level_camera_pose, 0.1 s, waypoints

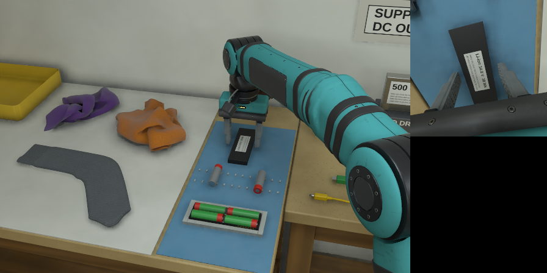R 79 661 975, 0 100 0, -97 0 25, 62. Camera 684, -1 55 83, 100 2 0
R520665494500600500403500525062

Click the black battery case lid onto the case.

R520667494500600500403500524022
